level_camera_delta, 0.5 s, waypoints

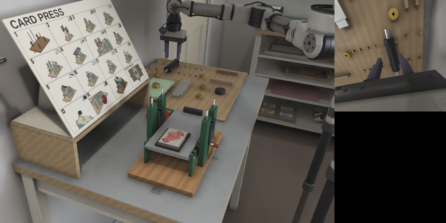R 41 473 1387, 0 100 -1, -93 1 37, 45. Base. Camera 550, 2 48 88, 100 -4 0

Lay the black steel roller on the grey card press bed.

R499503513501500500500 B500500500
